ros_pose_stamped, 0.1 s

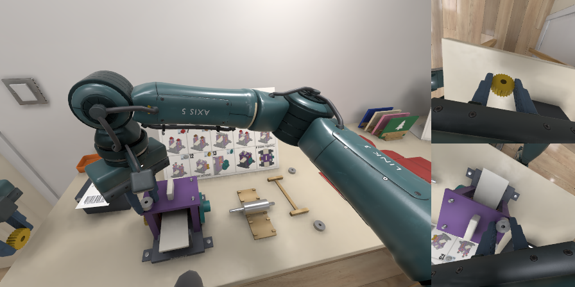R 330 100 1028, 0 2 -100, -68 74 1, 25. L 333 384 951, 1 0 -100, 100 5 1, 37. Base. Head -8 35. Camera 116 -12 1305, 81 -11 -57, -14 -99 0
right_pose: {position: {x: 0.3297, y: 0.0997, z: 1.0277}, orientation: {x: -0.362, y: 0.932, z: 0.008, w: 0.003}}
right_gripper: {position: 0.0246}
left_pose: {position: {x: 0.3329, y: 0.3836, z: 0.9506}, orientation: {x: 0.688, y: 0.725, z: 0.003, w: 0.005}}
left_gripper: {position: 0.0372}
base: {forward: 0.0000, left: 0.0000, turn_left: 0.000}
head: {pan: -0.139, tilt: 0.609}

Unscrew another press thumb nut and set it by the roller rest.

right_pose: {position: {x: 0.3305, y: 0.0997, z: 1.0279}, orientation: {x: -0.577, y: 0.817, z: 0.006, w: 0.005}}
right_gripper: {position: 0.0000}
left_pose: {position: {x: 0.3330, y: 0.3838, z: 0.9507}, orientation: {x: 0.688, y: 0.725, z: 0.002, w: 0.004}}
left_gripper: {position: 0.0003}
base: {forward: 0.0001, left: 0.0001, turn_left: 0.000}
